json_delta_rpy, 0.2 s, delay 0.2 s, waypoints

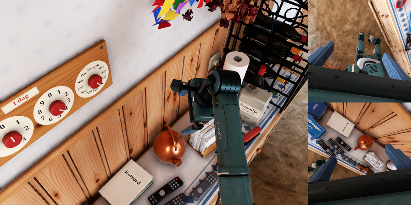R 270 -530 1424, 32 -31 -90, -1 -95 32, 110. L 387 229 1435, 0 0 -100, 0 -100 0, 110. Camera 383 -55 2058, -3 -63 -77, -100 6 0

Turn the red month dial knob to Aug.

{"right": {"position": {"x": 81.1, "y": -23.5, "z": 15.9}, "rotation": {"roll": -13.1, "pitch": -12.8, "yaw": 2.8}}, "left": {"position": {"x": -0.2, "y": 0.2, "z": 0.0}}}
